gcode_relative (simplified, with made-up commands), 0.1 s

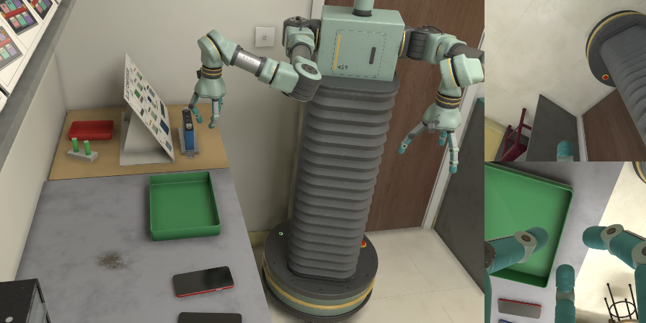R 443 -454 239, 1 -7 -100, -6 100 -7, 34, tips 0 -25 147, 22 13 147, -22 13 147. L 534 200 258, 0 0 -100, 0 -100 0, 142, tips 0 82 147, 71 -41 147, -71 -41 147. Base. Camera 1709 -179 929, -83 -11 -54, -15 99 3

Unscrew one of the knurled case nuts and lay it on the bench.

T1 G91 G1 X-29.9 Y-27.4 Z3.8 A-0.5 B0.1 C1.2 S34.2
